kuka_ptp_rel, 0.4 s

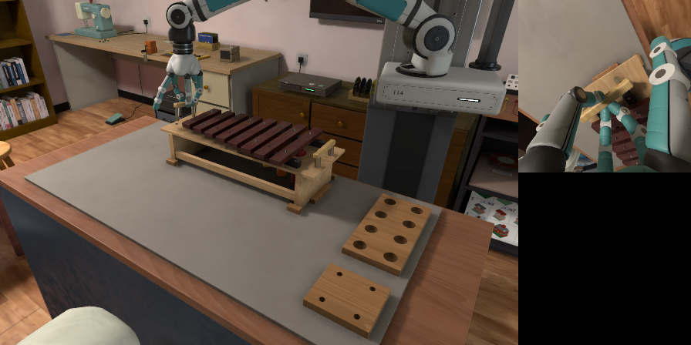R joints 70 56 55 3 67 -148, 318 -671 179, 5 -2 -100, 22 98 0, 10, tips 0 -14 146, 97 -31 141, 7 11 146, -6 12 145, -96 -31 142. Torso joints 711. Base. Camera 1286 -53 571, -81 -31 -50, -36 93 0

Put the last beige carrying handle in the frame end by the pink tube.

PTP_REL {A1 -0.80, A2 2.73, A3 -5.37, A4 -2.07, A5 4.66, A6 2.33}
GRIP(7.8)
SET_index({index_x -1.5, index_y 0.5, index_z 0.3})
SET_middle({middle_x 1.4, middle_y -0.2, middle_z 0.6})
SET_ring({ring_x -1.3, ring_y -0.3, ring_z 0.0})
SET_little({little_x 1.7, little_y 1.1, little_z 1.2})
